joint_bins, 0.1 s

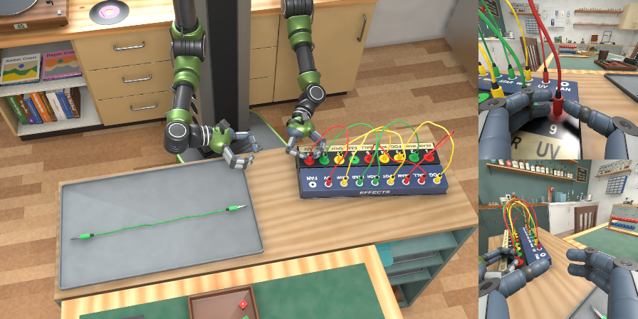R joints 37 -15 103 79 -107 -3, 462 -224 166, 86 49 -16, 50 -86 8, 23, tips 0 -20 129, 12 19 131, -12 20 131. L joints -25 -11 81 103 -38 -21, 505 -41 63, 92 -36 -14, -37 -93 -6, 14, tips 0 15 127, 12 -17 131, -12 -17 131. Torso joints 636. Base. Camera 1114 -713 1269, -49 32 -81, 56 83 0

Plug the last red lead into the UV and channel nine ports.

128 128 128 128 128 128 45 128 128 128 128 128 128 128 128 128 127 123 133 129 129 128 47 128 127 128 128 128 128 128 128 128 128 128 128 128
